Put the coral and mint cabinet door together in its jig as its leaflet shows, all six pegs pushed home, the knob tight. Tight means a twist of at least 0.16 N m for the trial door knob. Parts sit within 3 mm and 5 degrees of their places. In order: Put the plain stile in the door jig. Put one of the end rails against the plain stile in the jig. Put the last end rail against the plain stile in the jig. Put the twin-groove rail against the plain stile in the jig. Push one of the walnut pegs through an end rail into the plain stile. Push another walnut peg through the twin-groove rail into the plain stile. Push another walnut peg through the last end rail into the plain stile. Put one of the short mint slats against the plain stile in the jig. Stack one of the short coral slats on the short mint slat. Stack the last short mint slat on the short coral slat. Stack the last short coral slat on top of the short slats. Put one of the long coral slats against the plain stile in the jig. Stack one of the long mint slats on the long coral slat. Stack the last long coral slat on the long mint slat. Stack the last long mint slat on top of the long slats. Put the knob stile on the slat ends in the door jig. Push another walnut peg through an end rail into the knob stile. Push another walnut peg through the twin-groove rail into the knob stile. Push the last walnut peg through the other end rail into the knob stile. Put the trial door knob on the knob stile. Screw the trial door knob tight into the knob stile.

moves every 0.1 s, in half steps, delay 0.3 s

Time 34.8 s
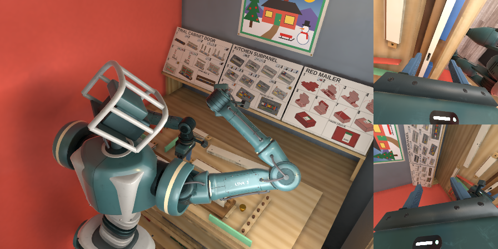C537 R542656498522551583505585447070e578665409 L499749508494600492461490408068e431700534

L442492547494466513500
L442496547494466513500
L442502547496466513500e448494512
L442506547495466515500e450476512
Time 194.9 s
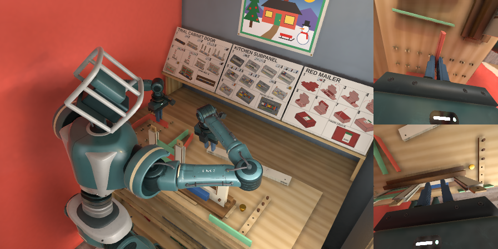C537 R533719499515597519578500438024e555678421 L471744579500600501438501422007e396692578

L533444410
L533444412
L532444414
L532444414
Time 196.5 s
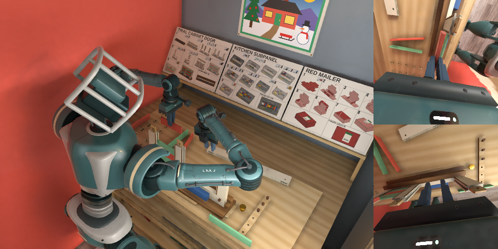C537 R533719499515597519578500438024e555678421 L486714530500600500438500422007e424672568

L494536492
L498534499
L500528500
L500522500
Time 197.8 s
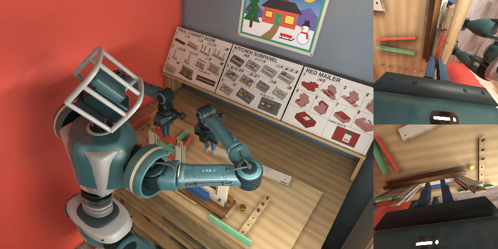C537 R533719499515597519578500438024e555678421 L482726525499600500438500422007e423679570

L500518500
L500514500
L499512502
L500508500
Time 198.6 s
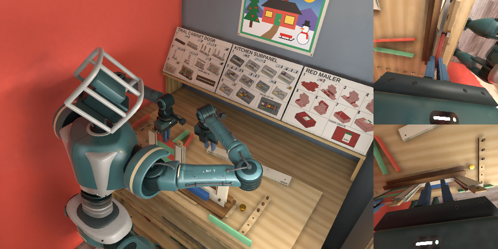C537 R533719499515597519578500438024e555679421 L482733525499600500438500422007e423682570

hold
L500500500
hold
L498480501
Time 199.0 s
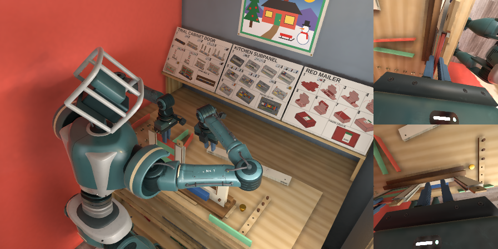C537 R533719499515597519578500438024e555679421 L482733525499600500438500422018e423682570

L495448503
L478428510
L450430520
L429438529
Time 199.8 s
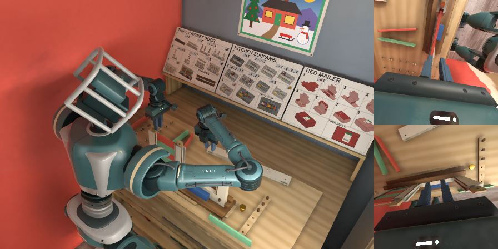C537 R533719499515597519578500438024e555679421 L468714531500600500438500422018e409674574

L433452528e423474498
L454464520e447482496
L479484508e476490497
Le494496498
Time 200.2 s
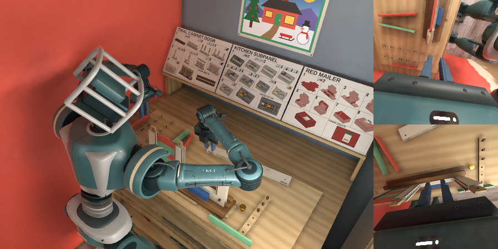C537 R533719499515597519578500438024e555678421 L453702538500600501438500422018e391666575

hold
hold
Re499488498
Re495472494
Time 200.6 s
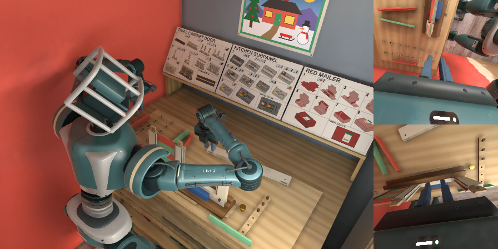C537 R533720499515597519578500438024e555678421 L450700539499600500438500422018e388665574

Re492458491
Re490456491
R498500499e490456493
Re487454494
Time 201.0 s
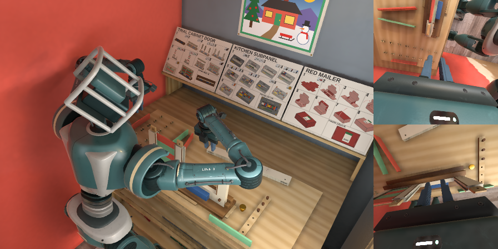C537 R533719499515597519578500438024e554673420 L450701539499600500438500422018e388665575

Re485452495
Re483452495
R500500500e480448496
Re479450500
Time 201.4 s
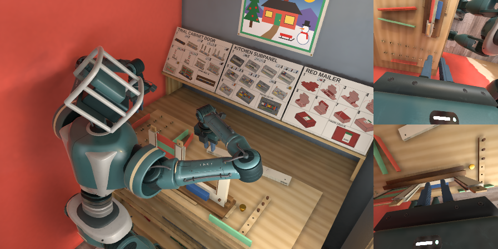C537 R533719499515597520578500438024e552663419 L450701539499600500438500422018e388665575

Re477448501
Re472448502
R501500498e476460503
Re489482501
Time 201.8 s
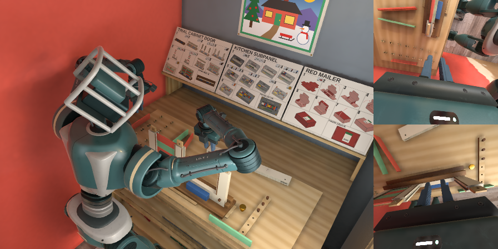C537 R533719499516597520578500438024e547653418 L450700539499600500438500422018e388664575

hold
hold
hold
R487520528496496501500e512514543
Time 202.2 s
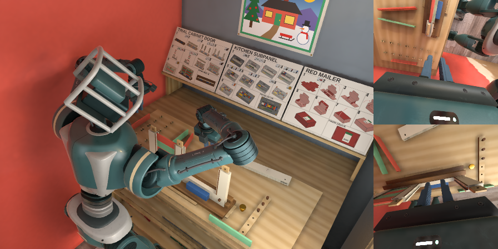C537 R533719499516597520578500438024e544647418 L450700539499600500438500422018e388664575

R473542556493494504500e520530585
R465558575492492506500e511526610
R464560579493492504500
R462560578493492504500
R462560578494490505500
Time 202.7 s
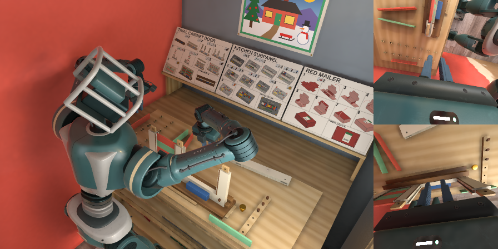C537 R529727509513598516581499441024e547651433 L450701539499600500438500422018e388665575

R461560580494490505500
R461560580493492504500e470534600
R461560580493492504500e465542596
R464560579494490505500e463552587
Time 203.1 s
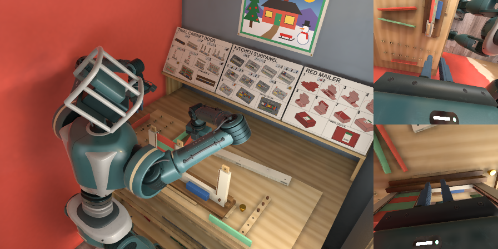C537 R521740526509599511584498446024e544657457 L450700539499600501438500422018e388665574

R464560579494490507500e458558583
R463560581494492507500e451562579
R463560581494490505500
R463560581494490505500
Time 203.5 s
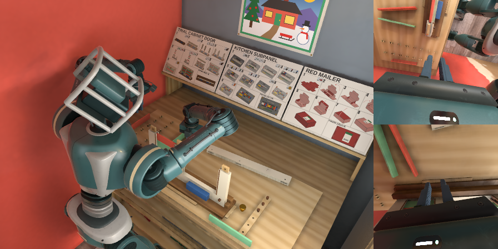C537 R514751541505600506588498452024e536668477 L450701539499600501438500422018e388665574

R467554574494492505500
R470546564497494503500
R483528537499496502500
R496508513
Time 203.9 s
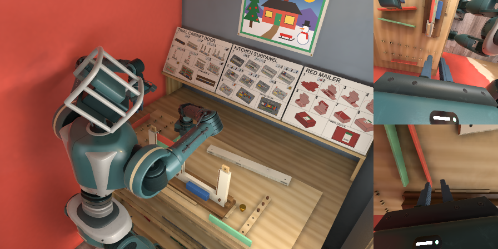C537 R506764558501600501591500458024e523684492 L450700539499600501438500422018e388665574

hold
hold
R513520506502502499500
R523538513503502497500
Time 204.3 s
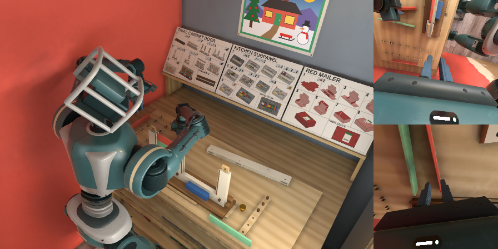C537 R503769564499600499592500460024e517689495 L450700539499600500438500422018e388665574

R518548510e483530507
R507542504
R500526500
hold
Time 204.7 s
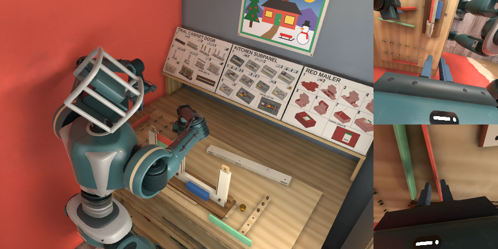C537 R506774566501600501591500459024e515693496 L450700539499600500438500422018e388665575

R502500501
R502500501500502500476
hold
R500500500500500500500
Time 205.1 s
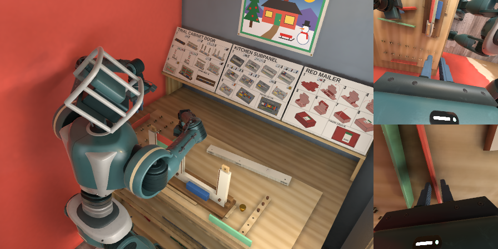C537 R506779566501600501591500459024e514696497 L450700539499600500438500422018e388665574

hold
hold
hold
R500498500
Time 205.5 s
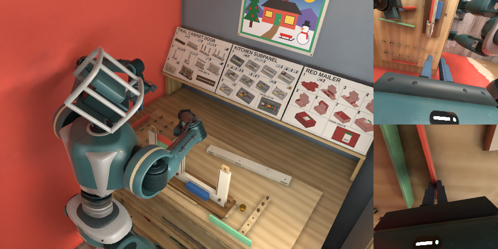C537 R507779566501600501591500459007e514696497 L450700539499600500438500422018e388665574

R500488500
R500478500
R500466500
R500456500
R502448501
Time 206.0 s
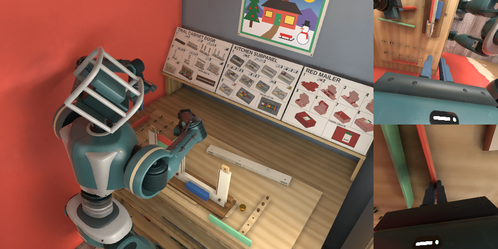C537 R507777566501600501591499459007e515694496 L450700539499600500438500422018e388665574

R500452500
R500468500e502476499 Le500498500
hold
hold
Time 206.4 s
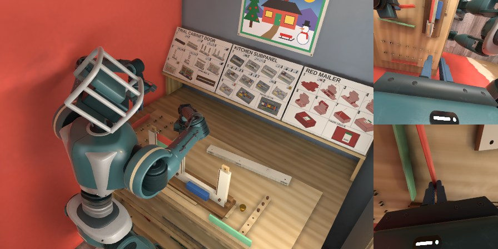C537 R507768566501600501591500459007e518688495 L450700539499600500438500422018e388665574

hold
R520484502500514500500
R541470502500528500500
R552460499500534500500
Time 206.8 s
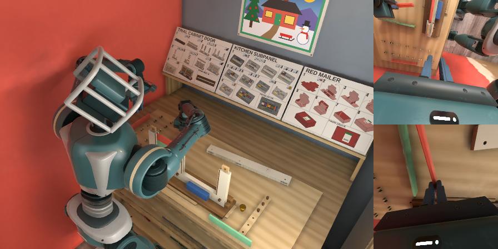C537 R506765566501600501591500459007e517686495 L450700539499600500438500422018e388664575

R552458495500538500500
R550454488500538500500
R548452481498538499500e523460478
R542452473498538499500e530460471
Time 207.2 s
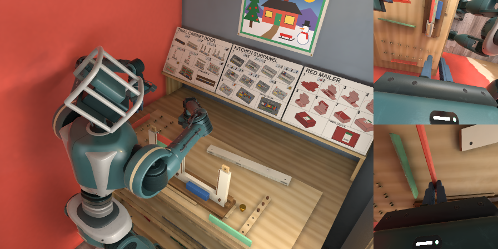C537 R515758566501600501581500441007e521683493 L450700539499600500438500422018e388665575

R537452467500538500500e535460467
R532452462500538500500e535456460
R528452456498538499500
R521454452498538499500
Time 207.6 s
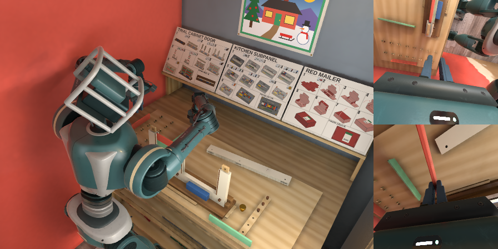C537 R524748561501600500561500421007e528675487 L450700539499600500438500422018e388665575

R516456448498538499500
R510458445500538500500
R507460442500540500500e524454447
R503462442498538501500e518456449
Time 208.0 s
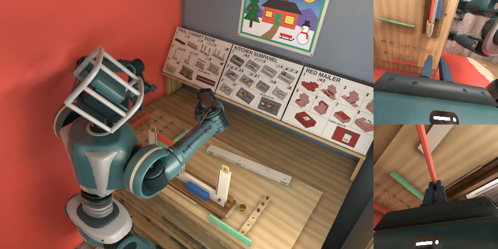C537 R530738551501600501536500407007e535665477 L450700539499600500438500422018e388665574

R501464442498538501500e516460448
R497466441498538499500e514464446
R496466438498538499500e511464443
R494468438498538499500e509466444
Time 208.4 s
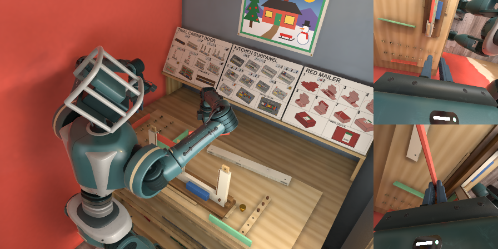C537 R531730539500600500508500400007e539656465 L450700539499600500438500422018e388664575

R491468439500538500500e507468442
R489468438500538500500e507476442
R487470438498538499500e514492441
R487472438498538499500
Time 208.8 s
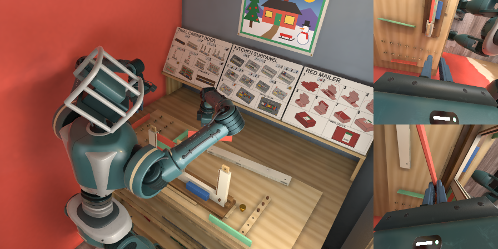C537 R529723526500600500479500402007e541649452 L450700539499600500438500422018e388664575

R487474440498538499500
R486476443498536499500
R486480450498530499500
R492488470500518500500
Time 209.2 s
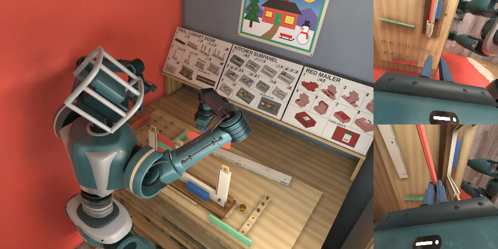C537 R526717512500600500452500412007e543646439 L450700539499600500438500422018e388665574

hold
hold
hold
R485500479
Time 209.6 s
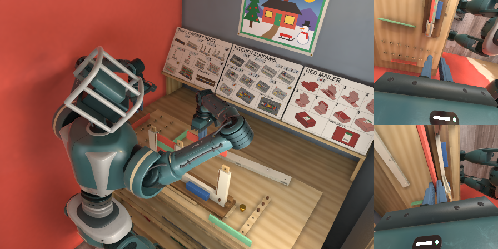C537 R524713504500600500437500422007e543645433 L450700539499600500438500422018e388665574

R472504460500502500500
R476518463
R487530479502502501500e514520489
R494536492e515524500
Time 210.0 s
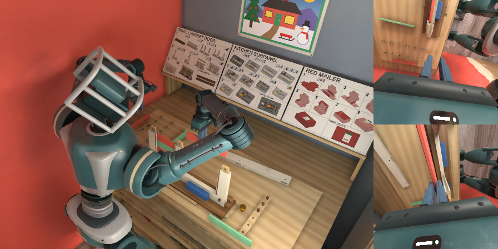C537 R522713501500600500437500422007e543645430 L450701539499600500438500422018e388665575

R499532498500500500500
R500526500
R498520499
R498518499
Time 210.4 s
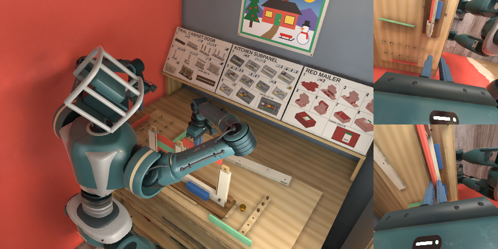C537 R519720497500600501436500423007e546649429 L450701539499600500438500422018e388665575

R500518500
hold
hold
hold
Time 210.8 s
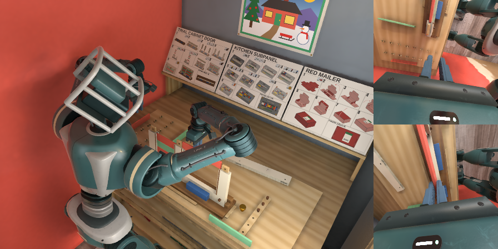C537 R519724497500600500436500423007e547650430 L450700539499600500438500422018e388665574

R500500500
R500504500
R500524500
R498546499e515532511
R498558499
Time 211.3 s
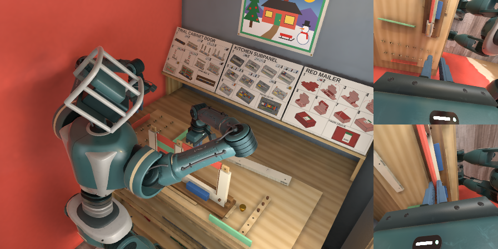C537 R519725497500600501436500423007e547650430 L450700539499600500438500422018e388665574

R500560500
R500558500e517540513
R498560499e517544513
R498560499502500501500
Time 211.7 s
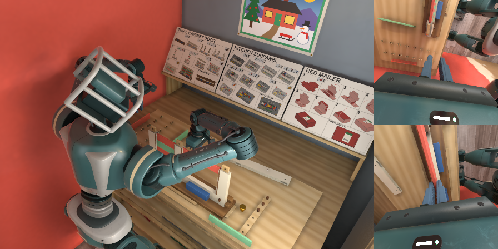C537 R519735497500600500436500423007e550657433 L450700539499600500438500422018e388665574

R498558499
R498558499e511544512
R499556502e511548512
R499546502
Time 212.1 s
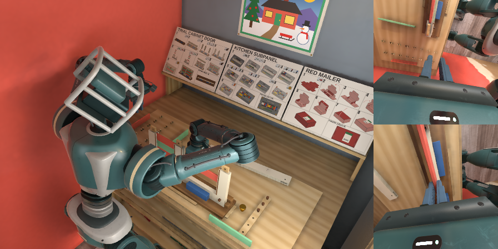C537 R519750497500600501436501423007e552665437 L450700539499600500438500422018e388665574

R498534501
R498524501
R498516501
R498508501
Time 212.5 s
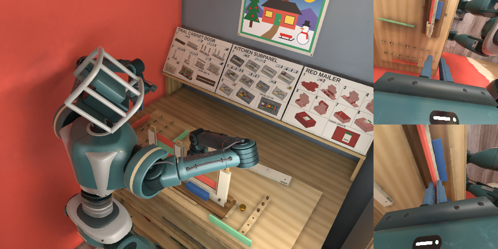C537 R519759497500600500436501423007e554672439 L450700539499600500438500422018e388665574

hold
hold
R498500501500500500511
hold
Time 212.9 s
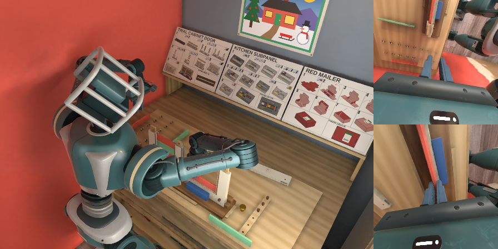C537 R519762497500600501436501423007e554674440 L450700539499600500438500422018e388665574

hold
hold
R500494500
R500468500
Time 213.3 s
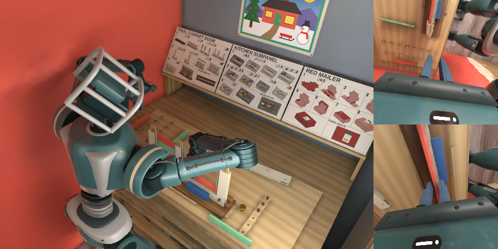C537 R519762497500600501436501423018e554674440 L450700539499600500438500422018e388665574

R502438501
R502420501
R501418498e492460477
R502420501
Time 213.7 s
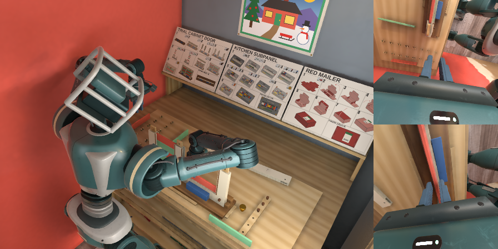C537 R519755497500600501436501423018e554671437 L450700539499600500438500422018e388665574

R500430500
R500458500
hold
hold
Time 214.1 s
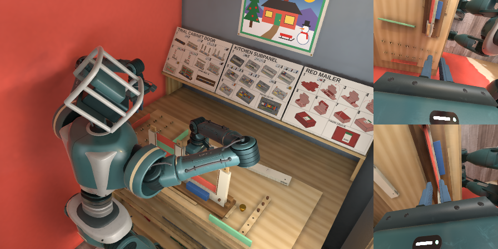C537 R519737497500600501436501423018e552663433 L450700539499600500438500422018e388665575

hold
R500500500 B499500500
B495496500
B488489500
B479482501
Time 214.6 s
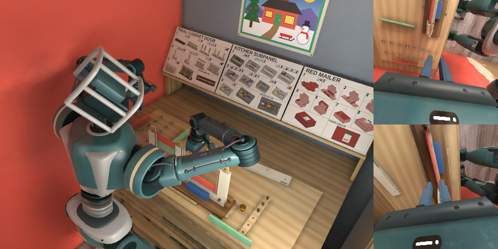C537 R519737497500600501436501423018e552663432 L450700539499600500438500422018e388665574

B472476501
B466471501
B463467501
B461466501
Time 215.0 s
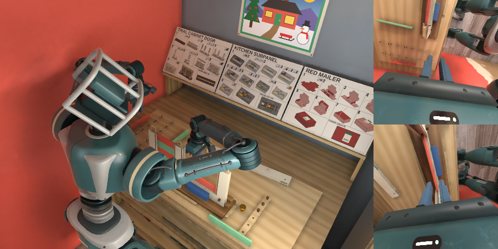C537 R519737487500600501436501423018e552663422 L450701528499600500438500422018e388665564

B462467501
B465470501
B470474501
B477480501
